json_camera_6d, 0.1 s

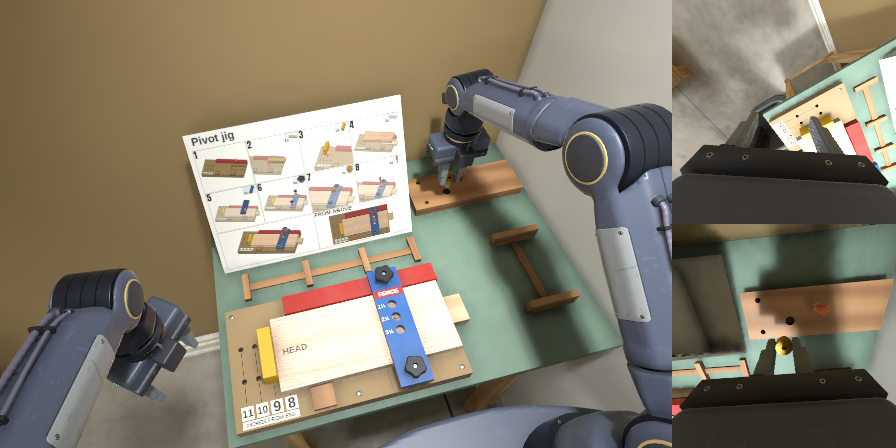R 244 -101 932, 4 57 82, 97 -22 10, 23. L -240 211 638, 4 57 82, 38 -77 51, 73. Base. Camera 1673, -4 -57 -82
{"right": {"position": [0.244, -0.101, 0.932], "rotation": [-0.233, -0.795, 0.560, 0.972, -0.215, 0.099], "gripper": 0.023}, "left": {"position": [-0.240, 0.211, 0.638], "rotation": [-0.922, -0.292, 0.254, 0.384, -0.767, 0.514], "gripper": 0.073}, "base": [0.000, 0.000, 0.000]}

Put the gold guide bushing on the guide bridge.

{"right": {"position": [0.224, -0.068, 0.902], "rotation": [-0.233, -0.793, 0.563, 0.971, -0.216, 0.098], "gripper": 0.000}, "left": {"position": [-0.240, 0.211, 0.638], "rotation": [-0.922, -0.291, 0.254, 0.384, -0.767, 0.514], "gripper": 0.073}, "base": [0.000, 0.000, 0.000]}
